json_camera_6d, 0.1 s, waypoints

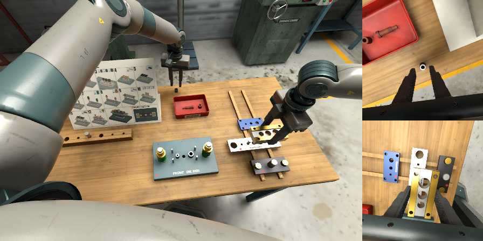R 319 48 604, 0 56 83, 12 82 -55, 58. L -27 -199 888, 0 55 83, -99 -12 8, 35. Base. Head 12 56. Camera 690, 0 -56 -83
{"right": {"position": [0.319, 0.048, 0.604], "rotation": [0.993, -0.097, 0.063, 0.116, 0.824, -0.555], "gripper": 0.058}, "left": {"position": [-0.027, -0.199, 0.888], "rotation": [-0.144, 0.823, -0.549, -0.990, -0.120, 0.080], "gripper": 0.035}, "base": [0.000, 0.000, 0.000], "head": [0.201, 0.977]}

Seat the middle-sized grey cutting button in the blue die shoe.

{"right": {"position": [0.319, 0.046, 0.600], "rotation": [0.995, -0.090, 0.053, 0.104, 0.828, -0.552], "gripper": 0.048}, "left": {"position": [-0.029, -0.176, 0.923], "rotation": [-0.144, 0.823, -0.549, -0.990, -0.119, 0.080], "gripper": 0.034}, "base": [0.000, 0.000, 0.000], "head": [0.199, 0.974]}
